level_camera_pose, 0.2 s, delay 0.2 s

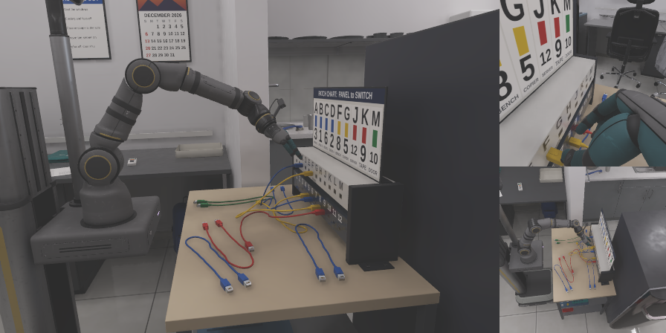R 134 193 946, 64 76 13, 9 9 -99, 13, tips 13 22 104, 13 58 105, 6 37 62. Base. Camera 394, -1 23 97, 100 3 0
R534548487564576513509509401013t500500500i500500500m500500500 B500500500

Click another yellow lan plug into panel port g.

R521535493558573536566484427013
